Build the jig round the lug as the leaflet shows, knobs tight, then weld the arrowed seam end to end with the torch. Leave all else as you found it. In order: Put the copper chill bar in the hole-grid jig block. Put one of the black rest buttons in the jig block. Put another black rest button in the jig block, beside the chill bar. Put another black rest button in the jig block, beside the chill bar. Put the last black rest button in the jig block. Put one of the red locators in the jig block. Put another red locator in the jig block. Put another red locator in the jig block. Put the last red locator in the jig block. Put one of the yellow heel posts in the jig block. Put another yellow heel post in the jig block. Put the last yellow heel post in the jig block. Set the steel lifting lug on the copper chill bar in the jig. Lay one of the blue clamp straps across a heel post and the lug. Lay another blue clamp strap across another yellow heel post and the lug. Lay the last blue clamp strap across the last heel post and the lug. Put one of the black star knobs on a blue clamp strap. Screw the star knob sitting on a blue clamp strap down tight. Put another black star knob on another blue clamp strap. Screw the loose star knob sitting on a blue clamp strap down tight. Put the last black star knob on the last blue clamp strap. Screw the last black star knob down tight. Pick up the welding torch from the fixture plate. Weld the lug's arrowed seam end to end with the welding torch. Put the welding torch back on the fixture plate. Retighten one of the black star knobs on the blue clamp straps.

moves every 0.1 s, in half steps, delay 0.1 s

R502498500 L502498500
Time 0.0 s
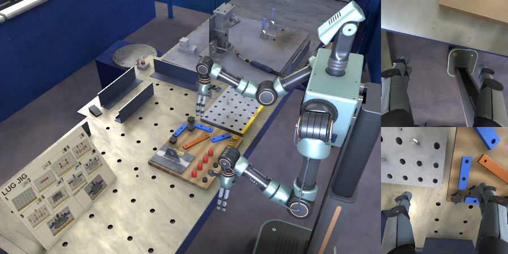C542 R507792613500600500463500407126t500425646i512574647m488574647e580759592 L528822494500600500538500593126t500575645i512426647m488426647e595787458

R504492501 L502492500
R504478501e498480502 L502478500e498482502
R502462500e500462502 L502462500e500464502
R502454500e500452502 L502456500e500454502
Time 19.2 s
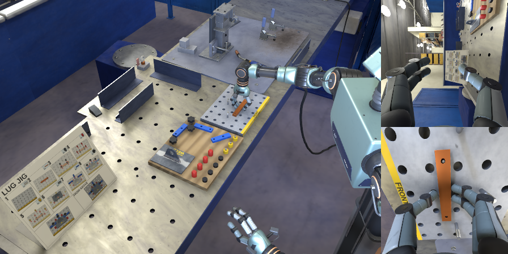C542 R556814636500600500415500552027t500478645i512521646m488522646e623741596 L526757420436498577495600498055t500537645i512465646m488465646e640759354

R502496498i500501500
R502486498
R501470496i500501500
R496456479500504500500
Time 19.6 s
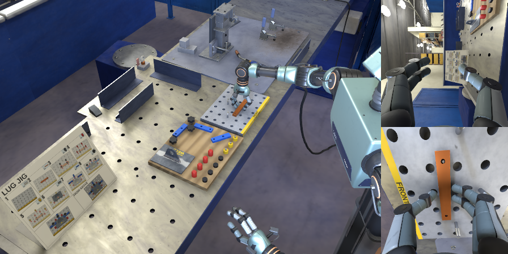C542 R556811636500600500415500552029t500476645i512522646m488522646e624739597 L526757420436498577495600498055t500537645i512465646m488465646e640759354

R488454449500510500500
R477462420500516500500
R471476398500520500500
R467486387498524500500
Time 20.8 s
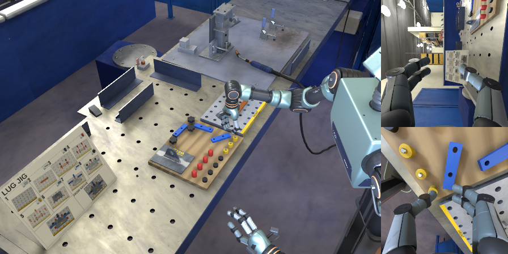C542 R535804574500600500447500585029t500476645i512523646m488522646e613763572 L526757420436498577495600498055t500537645i512465646m488465646e640759354

R467498387500524500500
R469502390500522500500
R470506394500522500500
R475512413500518500500
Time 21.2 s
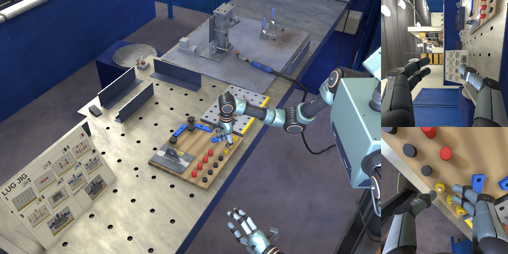C542 R527804551500600500462500592029t500476645i512523646m488522646e603770549 L526757420436498577495600498055t500537645i512465646m488465646e640759354

R485518442500512500500
R494516470500506500500
R500510492
hold
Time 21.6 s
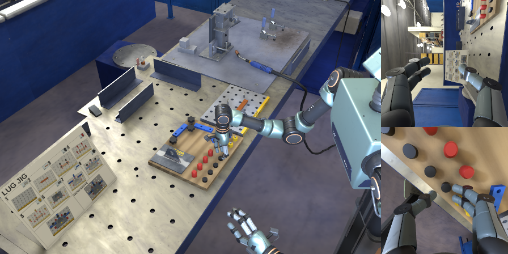C542 R525808543500600500467500595029t500476645i512523646m488522646e601771540 L526757420436498577495600498055t500537645i512465646m488465646e640759354

hold
R502498500
hold
hold
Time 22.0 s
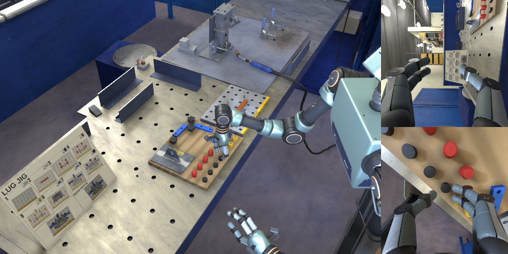C542 R525808543500600500467500594029t500476645i512523646m488522646e601771540 L526757420436498577495600498055t500537645i512465646m488465646e640759354

R502500502
hold
hold
hold
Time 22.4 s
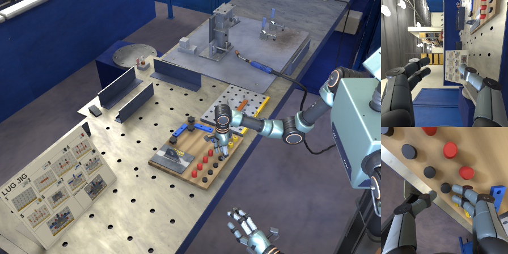C542 R525808543500600500467500594029t500476645i512523646m488522646e601771541 L526757420436498577495600498055t500537645i512465646m488465646e640759354

R502506502
R502514502
R503518505500502500500
R504518503
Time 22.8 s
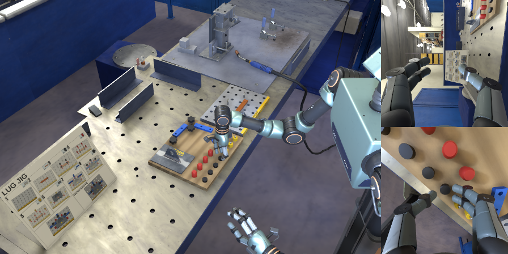C542 R525811543500600500468500595029t500476645i512523646m488522646e602772541 L526757420436498577495600498055t500537645i512465646m488465646e640759354

R502518502
R502518500
R502510500
hold
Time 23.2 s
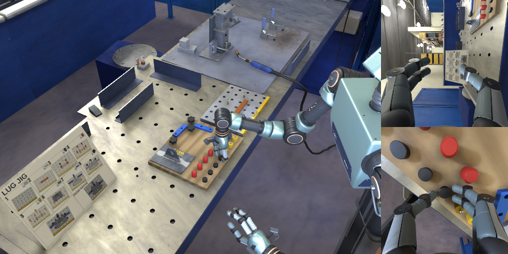C542 R525814543500600500468500595029t500476645i512523646m488522646e602772540 L526757420436498577495600498055t500537645i512465646m488465646e640759354

hold
Rt500503500i500496500m500496500
Rt500504500
Ri500495500m500496500
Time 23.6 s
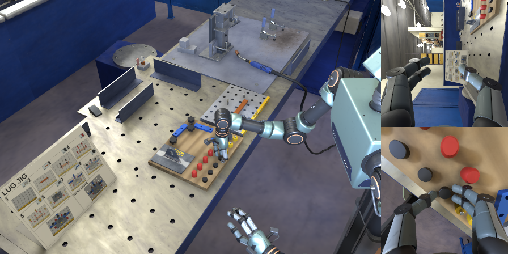C542 R525814543500600500468500595025t500478645i512520646m488520646e602772540 L526757420436498577495600498055t500537645i512465646m488465646e640759354

Rt500504500i500495500m500496500
Rt500504500i500495500m500496500
Rm500496500
Rt500503499i500497499m500498499
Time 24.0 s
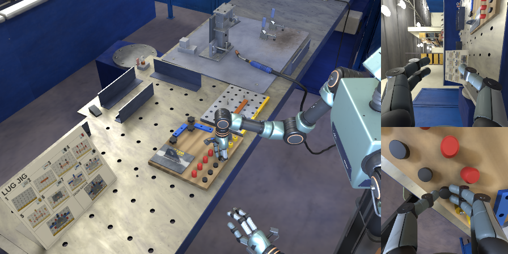C542 R525814543500600500468500595018t500482645i512517647m488516646e602772540 L526757420436498577495600498055t500537645i512465646m488465646e640759354

Rt500511495i500491496m500492497
Rt500519491i500485493m500487494
Rt500519491i500484493m500486494
R502494500t500520491i500483493m500486494
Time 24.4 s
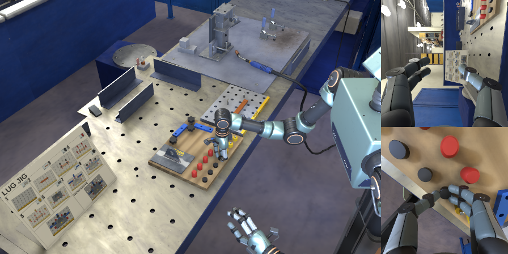C542 R525814543500600500468500595014t500484644i512515646m488514645e602772540 L526757420436498577495600498055t500537645i512465646m488465646e640759354

R502478500t500517492i500485494m500488495
R503458505500500502500t500515494i500486495m500489496
R509442518498506508500
R517438536498516512500t500517493i500485494m500488496
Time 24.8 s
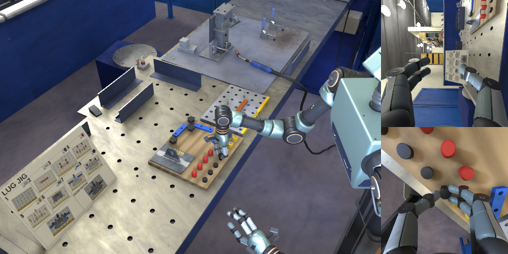C542 R525807545498600500469500595014t500484644i512516646m488514645e603772543 L525757420436498577495600498055t500537645i512465646m488465646e640759354

R529444571496530507500t500519491i500483493m500486495
R537458601496542499500t500521490i500481492m500484494
R542476618498550491500t500522489
R543490621500554490500t500521490
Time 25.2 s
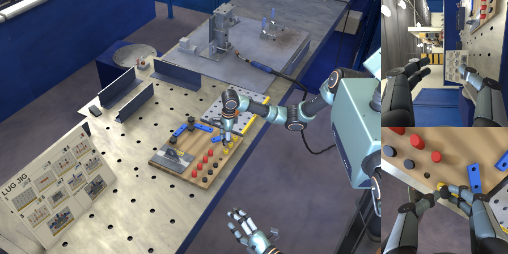C542 R532798563496600499496501600013t500484644i512515646m488514646e609766564 L526757420436498577495600498055t500537645i512465646m488465646e640759354

R545498621502554492500i500482493m500485494
R545498621501554496500t500520491m500486494
R545498619500552500500
R547498620500554500500
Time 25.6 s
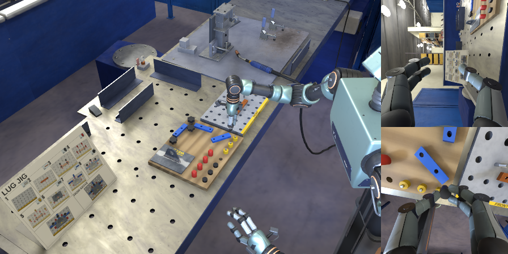C542 R541798588500600500535500594013t500484644i512515646m488514646e620752586 L525757420436498577495600498055t500537645i512465646m488465646e640759354

R546498617500552500500t500519492i500483493
R545504619500554500500m500487495
R543518613500550502500t500518492
R537532601500544502500i500484493
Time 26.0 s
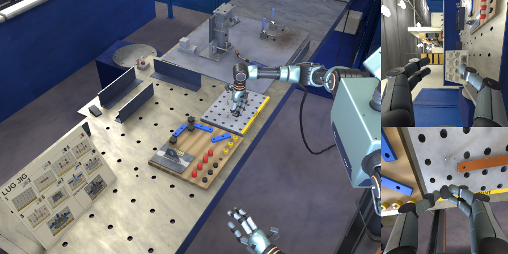C542 R551800613500600500567500574013t500484644i512515646m488514646e629736599 L526757420436498577495600498055t500537645i512465646m488465646e640759354

R527540569502530500500m500488495
R516540534502516500500
R506526509
Rt500517492
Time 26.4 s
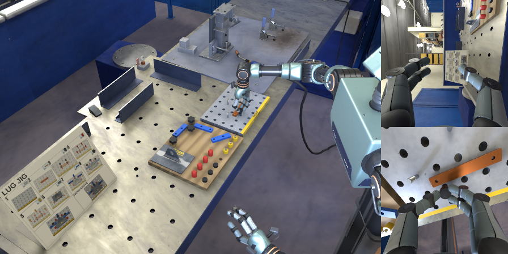C542 R554808623500600500578501563014t500484644i512515646m488514646e630737599 L526757420436498577495600498055t500537645i512465646m488465646e640759355

hold
Ri500485494
hold
hold
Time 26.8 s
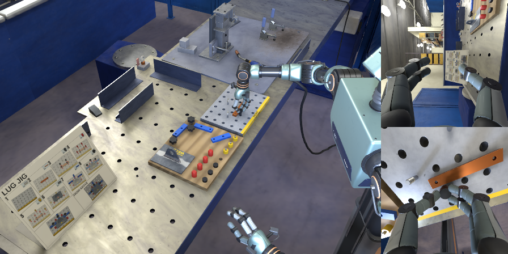C542 R554808623500600500578500563014t500484644i512515646m488514646e630737598 L526757420436498577495600498055t500537645i512465646m488465646e640759354

hold
hold
hold
R503498496500502498500
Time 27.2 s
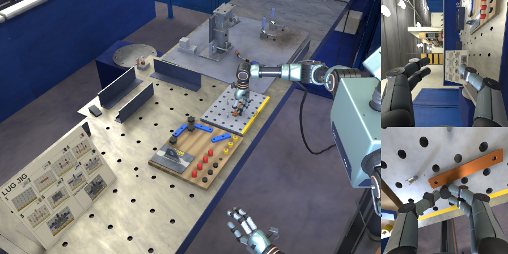C542 R554808623500600500578500563014t500484644i512515646m488514646e630737598 L526757420436498577495600498055t500537645i512465646m488465646e640759354

R503498495501502494500
R503500495501500494500
R503506496
R504508499
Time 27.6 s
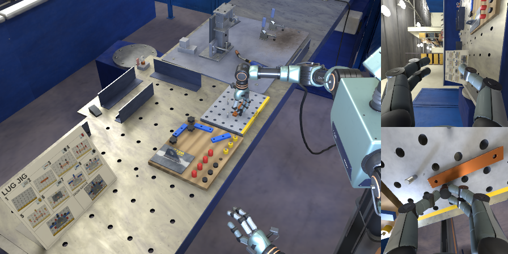C542 R554809622503600501578497563014t500484644i512515646m488514646e628739597 L526757420436498577495600498055t500537645i512465646m488465646e640759354

R504508499
R504508499
R502510498
R502510498
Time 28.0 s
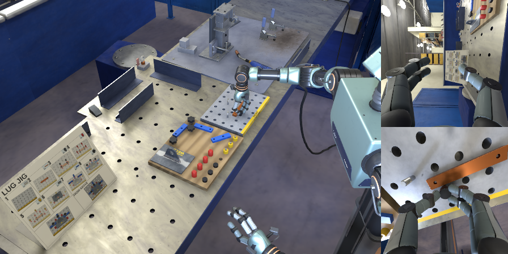C542 R555811622503600501578498563014t500484644i512515646m488514646e628741596 L526757420436498577495600498055t500537645i512465646m488465646e640759354

R502508498
R502508498
R502508498
R502508498
